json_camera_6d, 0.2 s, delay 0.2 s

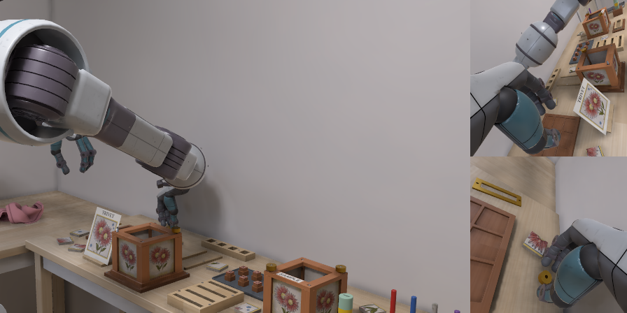R -230 235 2140, 3 97 23, -51 -19 84, 33, tips 21 31 154, 34 85 155, 9 85 155. L -500 33 1895, 15 97 17, -98 14 11, 36, tips 22 -30 153, 34 -87 155, 9 -86 154. Base. Camera 652, 2 -98 -18
{"right": {"position": [-0.230, 0.235, 2.140], "rotation": [-0.863, 0.143, -0.485, -0.505, -0.187, 0.843], "gripper": 0.033, "thumb": [0.021, 0.031, 0.154], "index": [0.034, 0.085, 0.155], "middle": [0.009, 0.085, 0.155]}, "left": {"position": [-0.500, 0.033, 1.895], "rotation": [-0.083, 0.182, -0.980, -0.985, 0.137, 0.109], "gripper": 0.036, "thumb": [0.022, -0.030, 0.153], "index": [0.034, -0.087, 0.155], "middle": [0.009, -0.086, 0.154]}, "base": [0.000, 0.000, 0.000]}

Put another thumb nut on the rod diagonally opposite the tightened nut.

{"right": {"position": [-0.230, 0.243, 2.141], "rotation": [-0.862, 0.145, -0.485, -0.505, -0.187, 0.842], "gripper": 0.034, "thumb": [0.022, 0.031, 0.153], "index": [0.034, 0.085, 0.154], "middle": [0.009, 0.086, 0.155]}, "left": {"position": [-0.499, 0.033, 1.894], "rotation": [-0.083, 0.182, -0.980, -0.985, 0.137, 0.109], "gripper": 0.036, "thumb": [0.022, -0.030, 0.153], "index": [0.034, -0.086, 0.155], "middle": [0.009, -0.086, 0.154]}, "base": [0.000, 0.000, 0.000]}
